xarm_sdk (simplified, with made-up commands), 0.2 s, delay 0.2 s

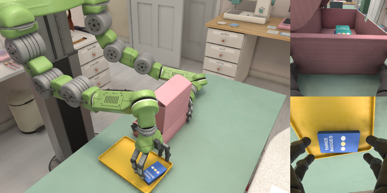R 678 -161 853, 11 -2 -99, 21 98 0, 96, tips 19 -56 146, 18 56 147, -18 56 147, -18 -56 147. L 568 163 837, -1 -98 -18, -100 0 1, 126, tips 18 80 140, 18 -77 141, -18 -77 143, -18 80 141. Base. Camera 1004 -590 1517, -52 64 -57, 79 61 -3
right.set_servo_cartesian([678.1, -161.4, 853.5, 179.9, 6.6, 167.6])
right.set_gripper_position(649)
right.move_thumb(18.5, -56.2, 146.2)
right.move_index(18.4, 56.2, 146.7)
right.move_middle(-18.4, 56.1, 146.5)
right.move_ring(-18.4, -56.2, 146.7)
left.set_servo_cartesian([567.8, 162.8, 837.4, 177.0, -79.7, -87.3])
left.set_gripper_position(850)
left.move_thumb(17.8, 80.3, 140.4)
left.move_index(18.4, -77.3, 141.3)
left.move_middle(-18.4, -76.7, 143.1)
left.move_ring(-18.4, 79.9, 141.4)
base.move(0.0, 0.0, 0.0)

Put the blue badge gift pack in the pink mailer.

right.set_servo_cartesian([680.0, -161.6, 819.5, 179.9, 6.9, 167.6])
right.set_gripper_position(647)
right.move_thumb(18.5, -55.9, 146.2)
right.move_index(18.4, 55.8, 146.8)
right.move_middle(-18.4, 56.5, 146.4)
right.move_ring(-18.4, -55.8, 146.7)
left.set_servo_cartesian([568.0, 162.8, 837.1, 178.8, -79.7, -89.0])
left.move_thumb(17.6, 70.2, 144.4)
left.move_index(19.4, -58.6, 147.2)
left.move_middle(-17.4, -30.8, 150.0)
left.move_ring(-17.4, 30.7, 150.5)
base.move(0.1, 0.0, 0.0)
